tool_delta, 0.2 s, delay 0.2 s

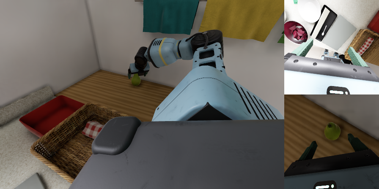R -33 394 755, -18 82 54, 95 -1 32, 98. L -420 35 -80, 0 100 1, 31 0 95, 110. Base. Head -72 36. Camera 1389, 0 59 81, 100 0 0

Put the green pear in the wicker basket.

R500501534500500500494 L500500500 B500500500
